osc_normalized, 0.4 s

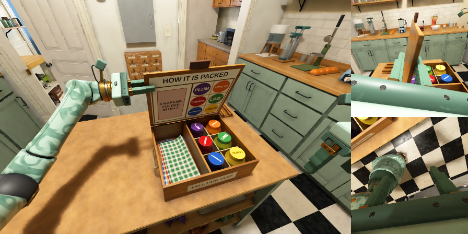R 322 -357 269, 0 0 -100, 2 -100 0, 80. L 579 87 351, 28 -96 -1, -91 -27 -31, 20. Base. Head 0 38. Camera 151 0 550, 79 0 -62, 0 -100 0

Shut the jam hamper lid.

[0.000, 0.000, 0.000, 0.000, 0.000, 0.000, -0.45, -0.234, -0.066, -0.090, 0.082, -0.257, -0.015, 0.64, 0.000, 0.000, 0.000, 0.000, 0.000]
